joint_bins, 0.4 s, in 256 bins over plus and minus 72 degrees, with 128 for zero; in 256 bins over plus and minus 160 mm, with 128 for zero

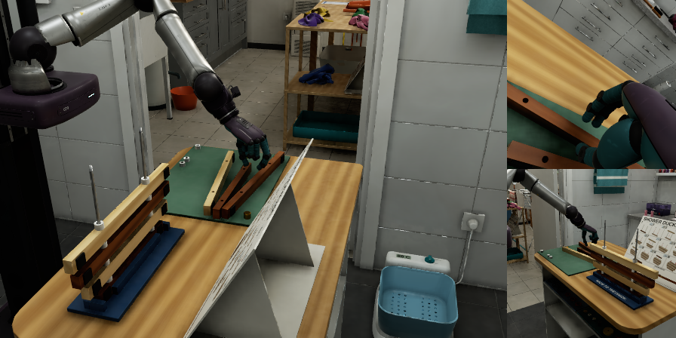R joints -48 71 -54 95 114 23 -62, 641 83 75, 4 -1 -100, 99 -15 5, 28, tips 15 26 124, 24 68 125, 6 69 125, -10 40 66, -21 39 60. Torso joints 752. Base. Camera 1011 -1160 689, -26 86 -44, 96 28 0

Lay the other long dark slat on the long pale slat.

130 132 128 126 132 129 126 69 127 125 129 129 130 129 128 129 129 128 128 128 128 128 129 128 128 128 128
